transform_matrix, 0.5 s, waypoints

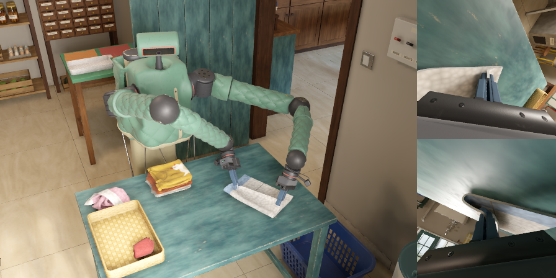R 625 128 35, 76 -15 -63, -29 79 -53, 3. L 845 219 38, 18 -50 -85, 28 -80 53, 3. Base. Camera 1938 -735 1282, -74 40 -54, 48 88 -1
right matrix: -0.581 -0.290 0.760 0.625 -0.589 0.795 -0.147 0.128 -0.562 -0.533 -0.633 0.035; gripper: 0.003
left matrix: 0.941 0.284 0.184 0.845 0.338 -0.798 -0.499 0.219 0.005 0.532 -0.847 0.038; gripper: 0.003
base: 0.000 0.000 0.000

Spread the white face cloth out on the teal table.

right matrix: -0.575 -0.283 0.768 0.624 -0.596 0.788 -0.156 0.128 -0.561 -0.548 -0.621 0.031; gripper: 0.002
left matrix: 0.941 0.284 0.183 0.845 0.338 -0.789 -0.514 0.221 -0.002 0.545 -0.838 0.035; gripper: 0.000
